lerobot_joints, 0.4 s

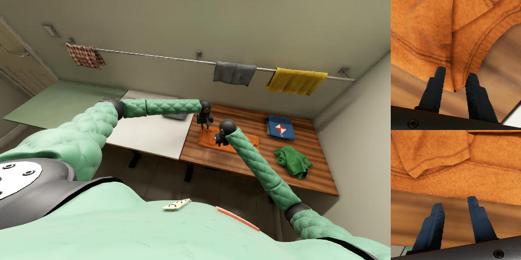R joints 19 22 -45 115 24 -108 29, 590 -51 81, 10 -3 -99, 37 -93 6, 31. L joints 57 35 -85 95 65 -75 -103, 720 89 48, -3 -8 -100, -27 96 -7, 28. Torso joints 856. Base. Camera 135 19 825, 57 14 -81, 24 -97 0
{"right_j1.pos": 18.6, "right_j2.pos": 21.7, "right_j3.pos": -44.9, "right_j4.pos": 114.7, "right_j5.pos": 24.3, "right_j6.pos": -108.0, "right_j7.pos": 29.2, "right_grip.pos": 29, "left_j1.pos": 57.4, "left_j2.pos": 34.8, "left_j3.pos": -85.4, "left_j4.pos": 95.4, "left_j5.pos": 65.4, "left_j6.pos": -75.0, "left_j7.pos": -102.8, "left_grip.pos": 25, "t1.pos": 855.9, "forward.pos": 0.0, "left.pos": 0.0, "turn_left.pos": 0.0}

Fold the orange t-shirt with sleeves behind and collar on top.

{"right_j1.pos": 18.3, "right_j2.pos": 15.9, "right_j3.pos": -46.3, "right_j4.pos": 111.0, "right_j5.pos": 19.0, "right_j6.pos": -108.6, "right_j7.pos": 36.6, "right_grip.pos": 29, "left_j1.pos": 59.1, "left_j2.pos": 33.4, "left_j3.pos": -86.9, "left_j4.pos": 90.7, "left_j5.pos": 70.0, "left_j6.pos": -75.3, "left_j7.pos": -117.5, "left_grip.pos": 25, "t1.pos": 856.7, "forward.pos": 0.0, "left.pos": 0.2, "turn_left.pos": 0.0}
